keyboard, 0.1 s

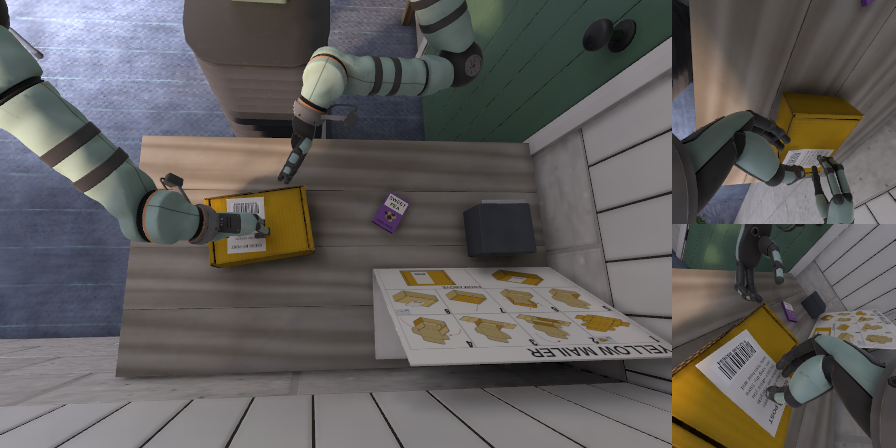R -127 650 118, 1 100 -6, 100 0 9, 24, tips 12 21 104, 18 60 106, 4 57 105. L -53 627 230, -42 2 -91, 13 -99 -8, 34, tips 12 -16 105, 17 -63 105, 3 -63 105. Base. Camera 1500, 7 98 20, 100 -7 0

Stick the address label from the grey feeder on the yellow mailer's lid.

R> a1 f6 w7 x1 index 0 -2 0 L> d12 r1 k1 e3
